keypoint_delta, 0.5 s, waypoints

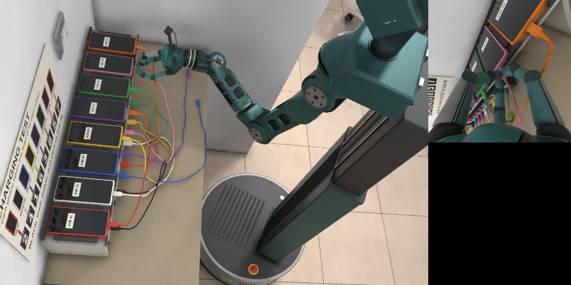R -62 1085 851, -88 48 -1, 48 88 1, 3, tips 0 -3 147, 12 7 152, -11 6 152. Base. Camera 1228, 15 87 47, 99 -17 0

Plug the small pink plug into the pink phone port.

R498499500502503500497496500t500500500i485491491m515492491 B500500500
